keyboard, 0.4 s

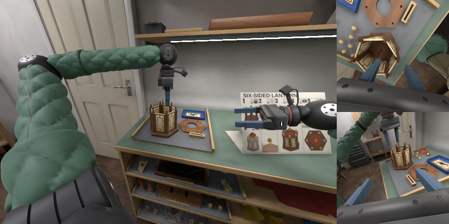R 268 203 381, -86 26 43, 45 0 89, 110. L -6 197 544, -1 100 0, 4 0 -100, 61. Base. Camera 420, 0 43 90, 100 0 0

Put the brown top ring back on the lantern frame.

R> d1 L> d86 f30 w19 q15
